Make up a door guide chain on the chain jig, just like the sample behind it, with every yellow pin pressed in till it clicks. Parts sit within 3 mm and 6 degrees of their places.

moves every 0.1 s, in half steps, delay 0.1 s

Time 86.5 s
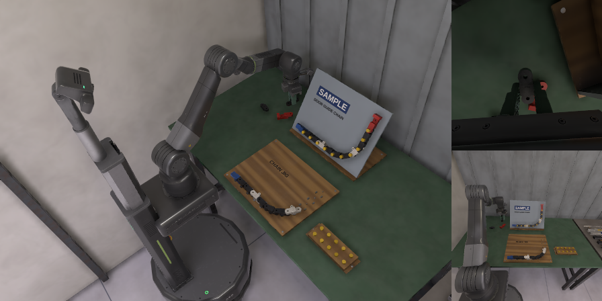C549 R530831599500600500523500403021e461725558

R406498398500574500500
R422498385499574502500
R441500375500572503500
R456500367499572502500
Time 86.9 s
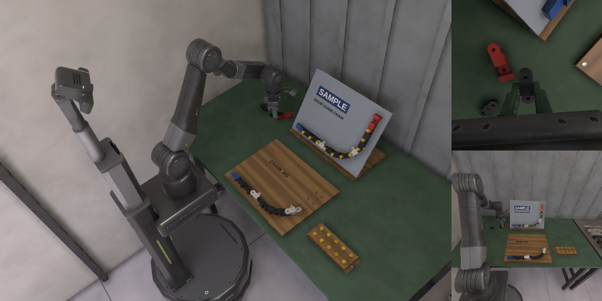C549 R510831578500600500470500405021e449710546

R472498363499574502500
R485498361500574500500
R498500361500572500500
R506498361497572500500
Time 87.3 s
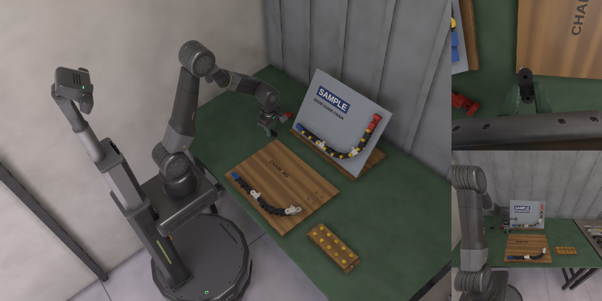C549 R504831550500600501425500434021e446702531

R516498361497572500500
R523498362497572500500
R529500362497574500500
R533500363498574499500
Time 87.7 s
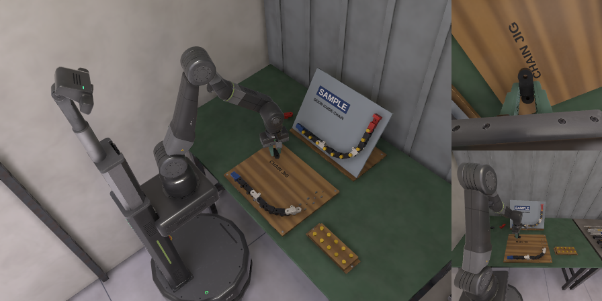C549 R508831517500600501401500489021e450701515

R539498365498572499500
R544498366497572500500
R546498366497572500500
R548500370500572500500
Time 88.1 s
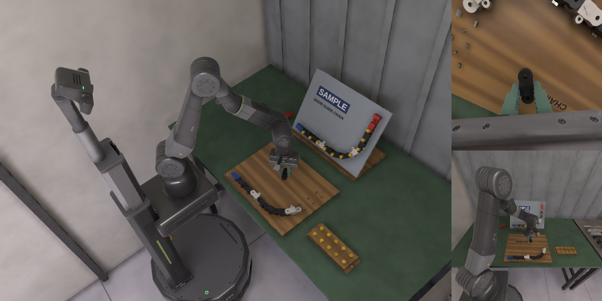C549 R516831488500600500409499542021e457704502

R545502383498564499500
R539508402497554500500
R528518434497538500500
R517530459498522499500
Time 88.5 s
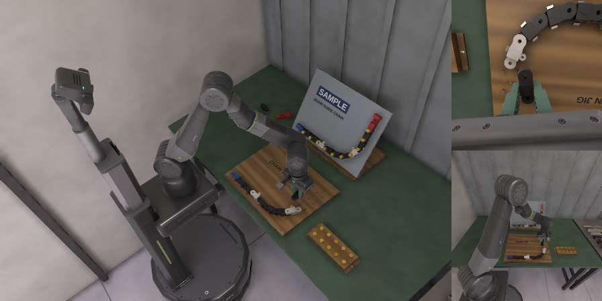C549 R524832467499600500433499575021e463709493

R508528481498510499500
R502520494
hold
R499502502
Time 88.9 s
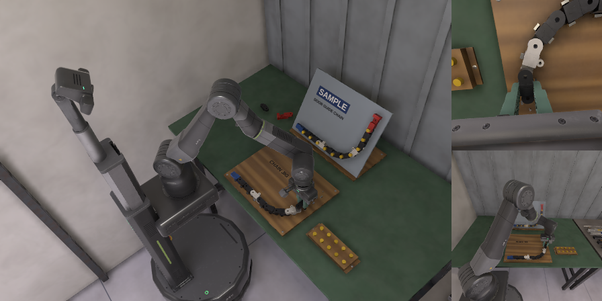C549 R527838462500600500442500581021e468713490

hold
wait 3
R497498503
hold
hold
